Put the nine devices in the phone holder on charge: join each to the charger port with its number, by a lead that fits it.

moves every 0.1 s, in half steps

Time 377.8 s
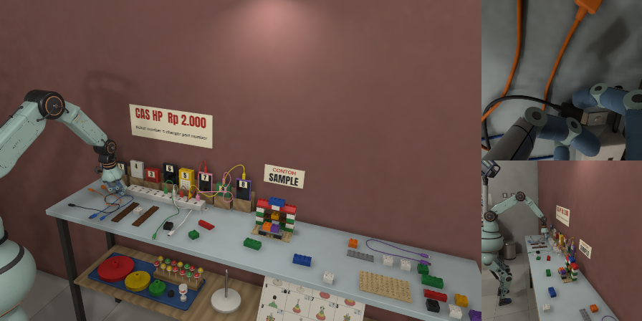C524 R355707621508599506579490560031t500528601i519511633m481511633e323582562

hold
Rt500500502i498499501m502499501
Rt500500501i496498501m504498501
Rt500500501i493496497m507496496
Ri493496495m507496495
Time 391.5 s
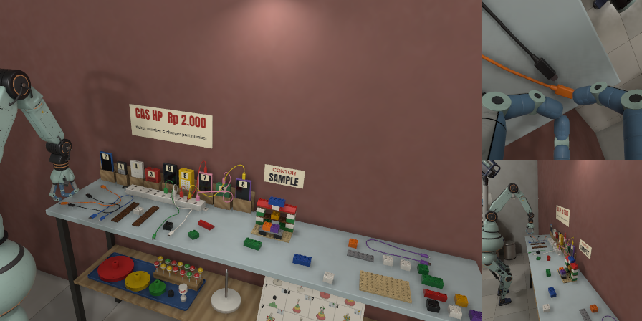C524 R306698595493600499401493492022t500489628i520511636m480511635e302562550

R526452496504524499500t500488506i499500496
R546450492504546502500t500493503i499500498m501499498
R561460488501572504500
R568472488495590506500
R566482489491596509500
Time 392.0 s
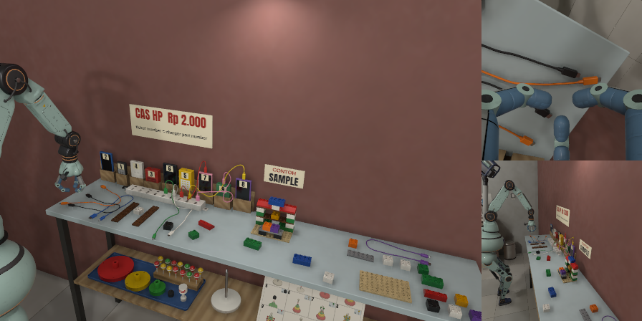C524 R320688593491600504414491550026t500479632i519511633m482510633e306556540

R560488491491594509500
R556492492491594509500
R553494491490594510500
R551494492489594513500
R550496494488594514500
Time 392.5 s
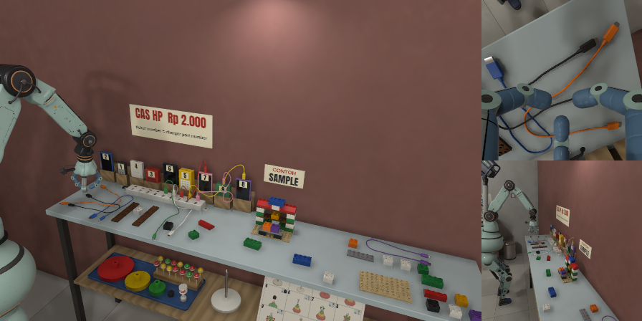C524 R335685590485599505487493599026t500479632i519511633m482510633e314557539

R550496494488596514500
R549498496488594514500
R548500498486592515500
R549500499486592515500
R553500499487594517500
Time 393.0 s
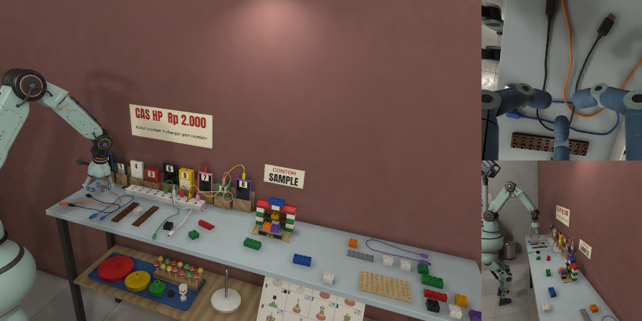C524 R348685590477597509568509573026t500479632i519511633m482510633e322560539

R556500499486594518500
R556502499484594519500
R560504501485592521500
R566506499484592522500
R572508500484590522500
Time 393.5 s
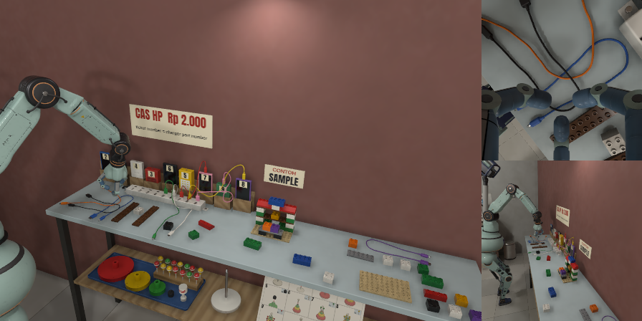C524 R365686590470594517595531492026t500479632i519511633m482510633e333566539

R574512500486586522500
R568518498488572518500
R554524496489556515500
R535522497493536510500
R514512499
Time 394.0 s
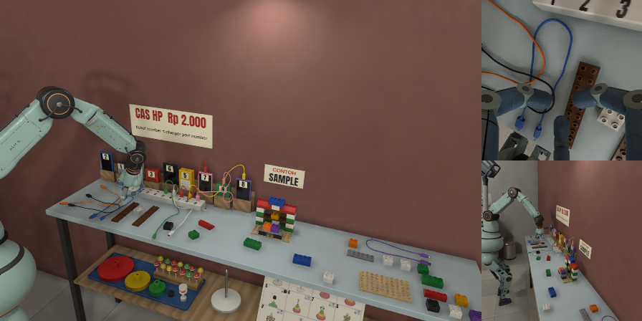C524 R379691590468592524572540444026t500479632i519511633m482510633e345574539

hold
hold
R500500500500500500500
hold
hold
B500501500
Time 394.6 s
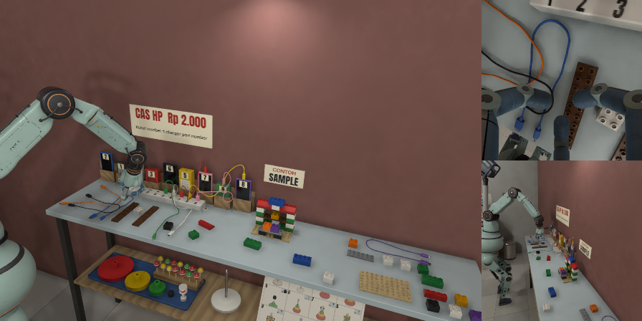C524 R379691590468592524573540444026t500479632i519511633m482510633e345574539

B501504500
B502510500
B503515500
B504521500
B505525500
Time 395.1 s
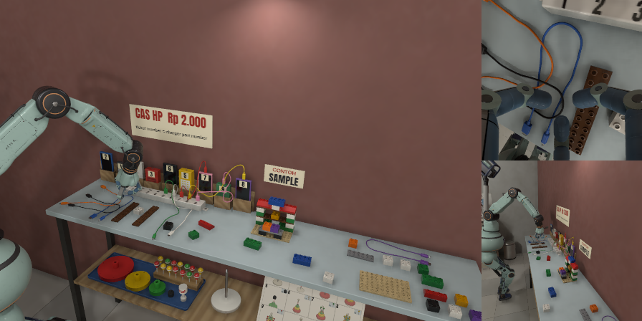C524 R373691592468592524573540444026t500479632i519511633m482510633e339574541

B506529500
B506531500
B507534500
B507535500
B507536500
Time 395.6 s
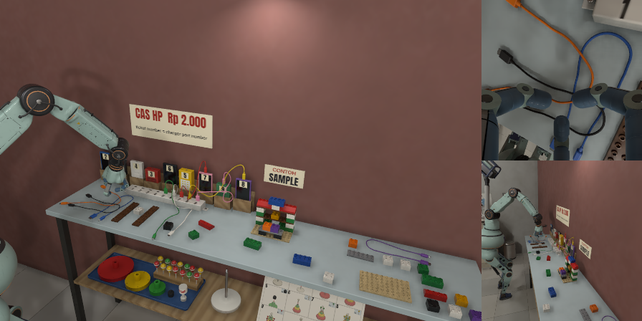C524 R356691599468592524573540444026t500479632i519511633m482510633e323574548

B507537500
B507535500
B507533500
B506530500
B505527500
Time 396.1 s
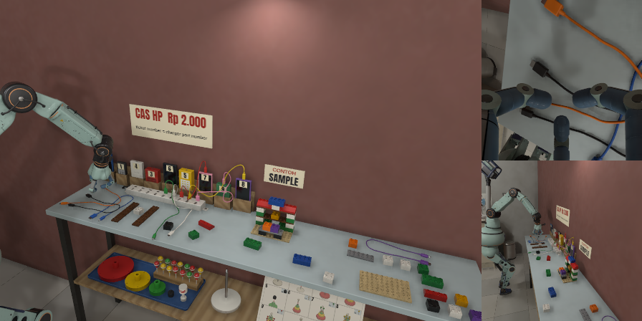C524 R338691606468592524573540444026t500479632i519511633m482510633e305574554

B505523500
B504518500
B502513500
B501508500
hold
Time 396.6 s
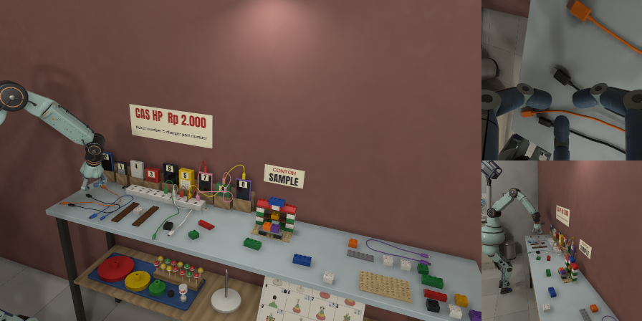C524 R330691609468592524573540444026t500479632i519511633m482510633e296574558

hold
hold
hold
hold
Rt500501502
